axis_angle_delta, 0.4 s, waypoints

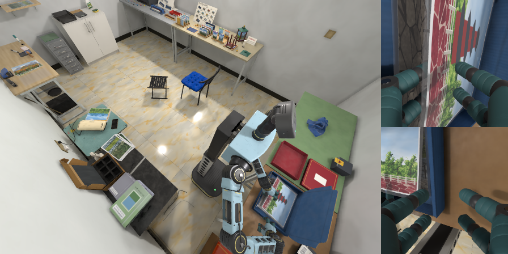R 460 -214 112, -1 44 -90, 2 -90 -44, 34, tips 18 -25 131, 19 25 131, -19 25 131, -19 -25 131. L 447 9 53, 66 10 -74, 74 11 67, 22, tips 19 20 131, 19 -19 131, -19 -19 131, -19 19 131. Base. Camera -18 -513 1224, -31 41 -86, 75 66 4

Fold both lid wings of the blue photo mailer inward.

right position: 0.0 0.0 0.0; thumb: 0.0 0.0 0.0; index: 0.0 0.0 0.0; middle: 0.0 0.1 0.0; ring: 0.0 0.0 0.0
left position: 0.0 0.0 0.0; gripper: 2.3; thumb: 0.0 -0.1 0.0; index: 0.0 -0.1 0.0; middle: 0.0 -0.1 0.0; ring: 0.0 0.1 0.0
base: 0.0 0.0 0.0
